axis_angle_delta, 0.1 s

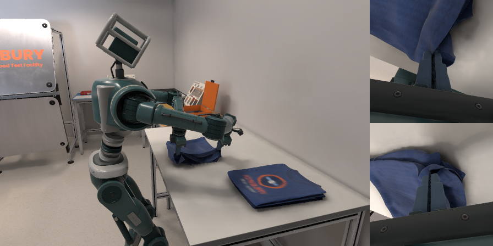R 527 -61 79, 4 48 -88, -9 -87 -48, 2. L 292 -34 78, 3 30 -95, -9 -95 -30, 3. Base. Camera -105 -1127 581, 36 89 -28, 93 -37 -1

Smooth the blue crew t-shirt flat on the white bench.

right position: 0.0 -0.5 0.0; rotation: 0.99 -0.12 0.00 0.7; gripper: 0.0
left position: 0.0 -0.5 -0.1; rotation: -0.55 0.71 0.45 1.1; gripper: 0.0
